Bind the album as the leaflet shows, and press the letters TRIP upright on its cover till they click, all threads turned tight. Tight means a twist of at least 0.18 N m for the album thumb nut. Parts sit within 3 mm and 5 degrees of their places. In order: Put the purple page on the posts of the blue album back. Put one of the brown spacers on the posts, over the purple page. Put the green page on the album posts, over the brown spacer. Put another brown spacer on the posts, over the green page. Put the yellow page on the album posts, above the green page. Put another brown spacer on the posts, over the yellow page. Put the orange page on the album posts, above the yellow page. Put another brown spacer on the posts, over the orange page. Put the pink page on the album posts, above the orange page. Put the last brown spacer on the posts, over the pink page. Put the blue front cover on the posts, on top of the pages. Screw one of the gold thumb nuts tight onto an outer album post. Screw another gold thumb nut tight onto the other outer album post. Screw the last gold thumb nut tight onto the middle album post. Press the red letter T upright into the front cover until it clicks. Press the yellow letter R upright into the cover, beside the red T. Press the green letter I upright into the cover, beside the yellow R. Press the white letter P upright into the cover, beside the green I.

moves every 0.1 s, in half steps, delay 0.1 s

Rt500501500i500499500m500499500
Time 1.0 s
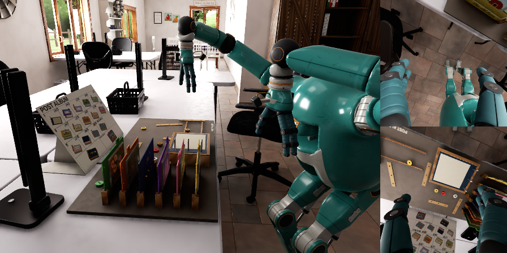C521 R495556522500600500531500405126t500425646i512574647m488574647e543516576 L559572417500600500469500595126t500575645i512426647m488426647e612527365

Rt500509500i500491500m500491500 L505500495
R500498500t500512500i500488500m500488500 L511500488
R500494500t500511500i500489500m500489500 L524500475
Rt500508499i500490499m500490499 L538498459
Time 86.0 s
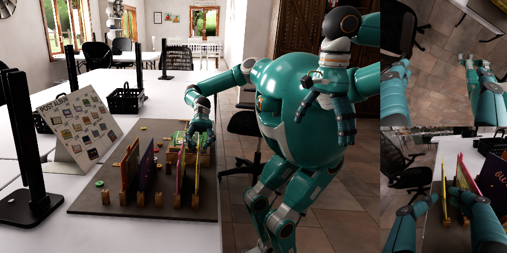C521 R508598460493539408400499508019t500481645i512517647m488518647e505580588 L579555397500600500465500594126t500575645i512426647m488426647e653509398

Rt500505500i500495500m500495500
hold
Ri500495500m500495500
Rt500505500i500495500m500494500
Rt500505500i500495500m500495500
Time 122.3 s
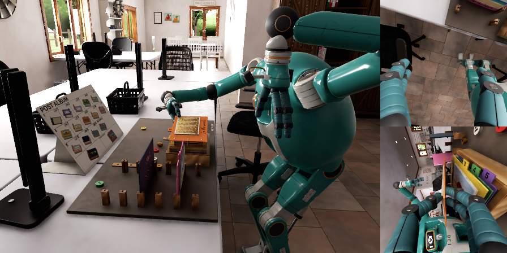C521 R487595531530515406500599516001t500490645i512509646m488508646e533587626 L552555407500600500486500599126t500575645i512426647m488426647e624509393

R500510500
R500516500500502500500
R500520500
R500518500
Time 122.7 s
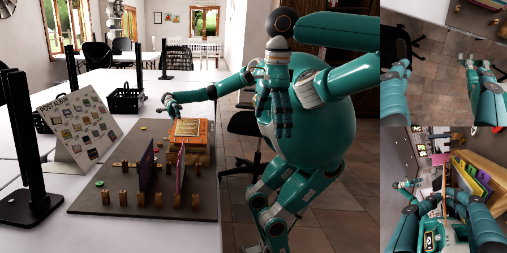C521 R487598531529515406500599516001t500490645i512509646m488508646e534589626 L552555407501600500486500599126t500575645i512426647m488426647e624509393

R500514500
R500510500
hold
Ri500478488m500471483
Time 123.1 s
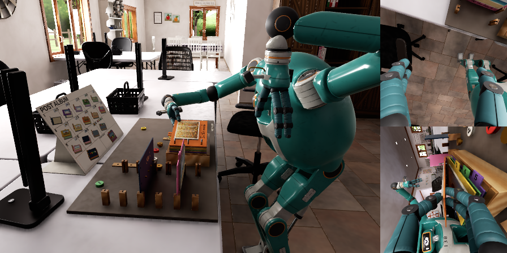C521 R487600531529515406501599516001t500490645i512509646m488508646e534590625 L552555407501600500486500599126t500575645i512426647m488426647e624509393

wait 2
Rt500517492i500488495m500485493
Rt500501500i500499500m500499500
Rt500498500i500501500m500501500
Rt500497500i500503500m500502500
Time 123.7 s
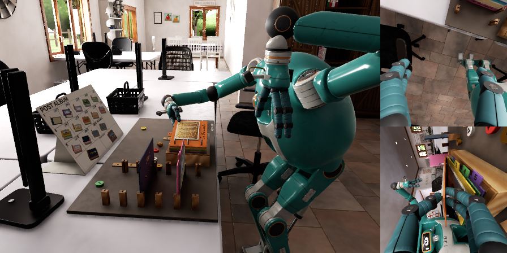C521 R487600531529515406501599516004t500489646i512510646m488509647e534590625 L552555407501600500486500599126t500575645i512426647m488426647e624509393

Rt500497499i500503499m500503499
Rt500493499i500508499m500509499
Rt500488499i500513500m500516499
Rt500490500m500513500
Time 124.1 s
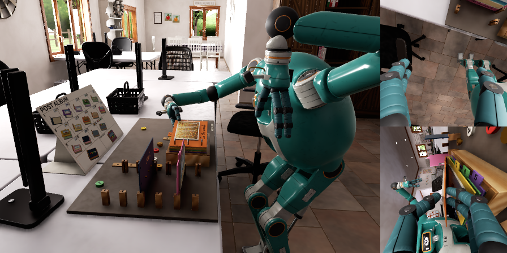C521 R487600531529515406501599516014t500483645i512515645m488515646e534590625 L552555407501600500486500599126t500575645i512426647m488426647e624509393

Ri500508501m500507500
Ri500505501
R500502502
R499502506i500504501
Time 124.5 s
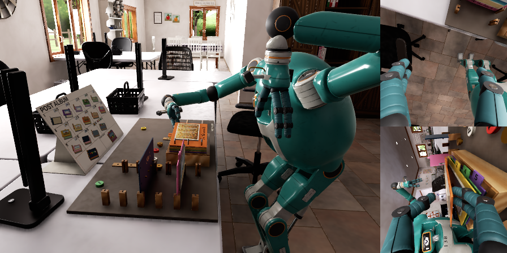C521 R487600531529515406500599516031t500475645i512523646m488525646e534590625 L552555407500600500486500599126t500575645i512426647m488426647e624509393

R500502510i500505500
R499502514m500499500
R496502518i500505500
R496502520i500505501
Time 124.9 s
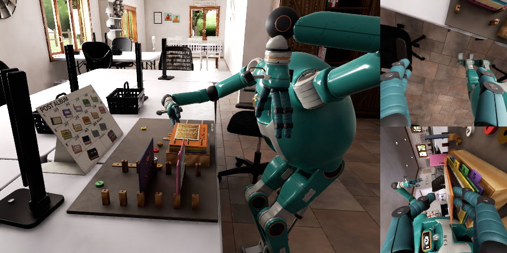C521 R487600533529515406500599516032t500475645i512524646m488525646e535589626 L552555407501600500486500599126t500575645i512426647m488426647e624509393

R495500521
R495498521i500498500
R495498521i500496500
R495496521
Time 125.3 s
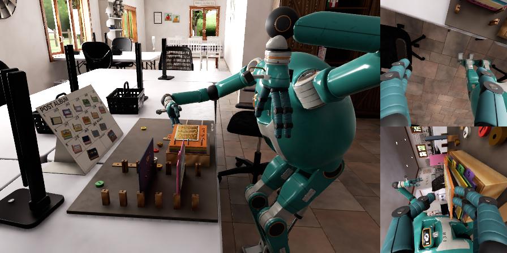C521 R486600538529515406501599516034t500475645i512528647m488524646e535588628 L552555407500600500486500599126t500575645i512426647m488426647e624509393

R495488523502500500500i500496499
R492480525
R486474517510500500500i500499500
R478474507523502499500
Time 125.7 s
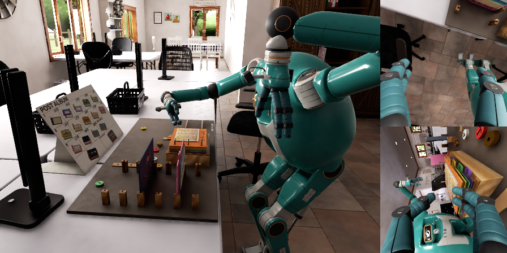C521 R485597543529517406501598518031t500475645i512524646m488524646e535585630 L552555407500600500486500599126t500575645i512426647m488426647e624509393

R470480495533502497500
R465488484542504497500
R467496482539504499500
R477498485527504500500
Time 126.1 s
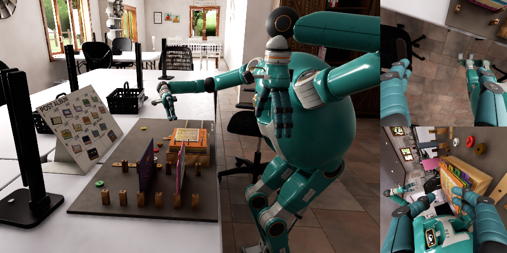C521 R478594542527540413503591542032t500475645i512524647m488524646e527574628 L552555407501600500486500599126t500575645i512426647m488426647e624509393

R488500491516502500500
R495500497
hold
hold
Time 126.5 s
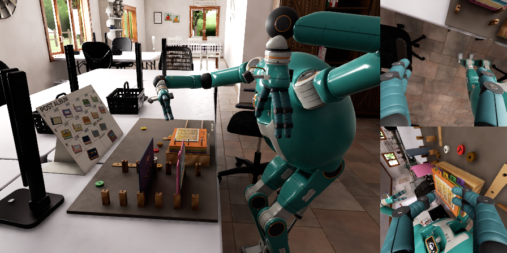C521 R475595540526549417503586551032t500475645i512524647m488524646e524571626 L552555407501600500486500599126t500575645i512426647m488426647e624509393

hold
B501501505
B505504519
B511509537
